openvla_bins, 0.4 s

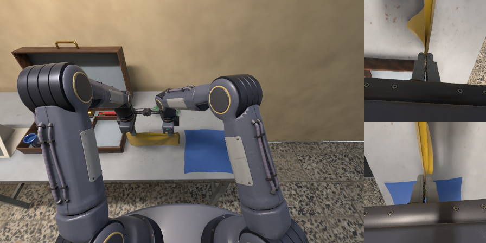R -58 56 799, 0 62 78, 1 -78 62, 3. L -238 55 800, -1 62 78, -1 78 -62, 2. Base. Head 0 52. Camera 800, 0 -62 -79

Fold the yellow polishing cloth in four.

128 109 144 130 127 126 3 128 109 144 128 129 128 0 128 128 128 128 128
